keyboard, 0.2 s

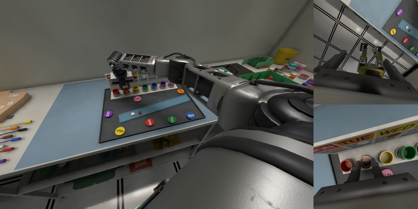R -196 392 529, -9 94 33, 97 0 26, 31. L -282 88 40, 0 100 0, 80 0 60, 110. Base. Head -37 46. Camera 461, 0 72 70, 100 0 0

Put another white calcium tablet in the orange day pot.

R> d11 r5 s19 x1
